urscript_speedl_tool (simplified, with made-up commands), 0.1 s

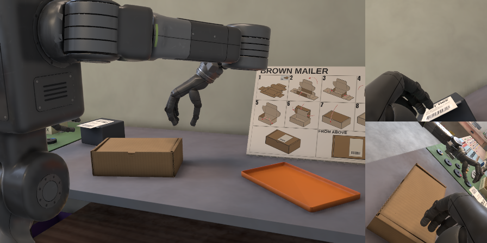R -8 283 1233, -5 100 1, -99 -5 16, 36, tips 15 21 124, 21 73 125, 4 72 125, -13 73 122, -27 75 109. L -390 335 1482, 65 60 47, -37 79 -49, 22, tips 15 -29 124, 21 -65 126, 4 -65 125, -12 -66 122, -28 -68 109. Base. Camera 427, -1 22 97, 100 4 0

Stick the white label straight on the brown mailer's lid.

right: speedl(in_tool([-0.007, -0.006, 0.004, 0.00, 0.00, 0.00]), a=5)
right: rq_move(158)
right: set_thumb([0.000, 0.000, 0.000])
right: set_index([0.000, 0.000, 0.000])
right: set_middle([0.000, 0.000, 0.000])
right: set_ring([0.000, 0.000, 0.000])
right: set_little([0.000, 0.000, 0.000])
left: speedl(in_tool([0.005, -0.057, 0.096, 0.00, 0.00, 0.00]), a=5)
left: rq_move(198)
left: set_thumb([0.000, 0.000, 0.000])
left: set_index([0.000, 0.000, 0.000])
left: set_middle([0.000, 0.000, 0.000])
left: set_ring([0.000, 0.000, 0.000])
left: set_little([0.000, 0.000, 0.000])
set_base([0.000, 0.000, 0.00])
